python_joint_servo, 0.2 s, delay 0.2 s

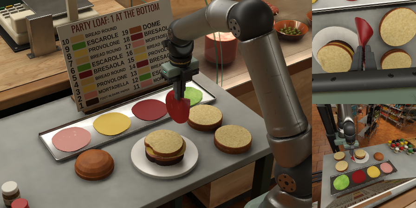R joints 75 23 -18 102 9 55 -7, 44 -500 150, 0 -1 -100, -100 0 0, 4. Torso joints 512. Camera 820 605 1070, -43 -69 -58, -84 53 -1
arm.servo_j([1.316, 0.409, -0.312, 1.786, 0.153, 0.958, -0.117])
arm.gripper.move(0.004)
torso.move(0.512)

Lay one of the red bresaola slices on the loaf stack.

arm.servo_j([1.269, 0.245, -0.337, 1.998, 0.105, 0.910, -0.086])
arm.gripper.move(0.005)
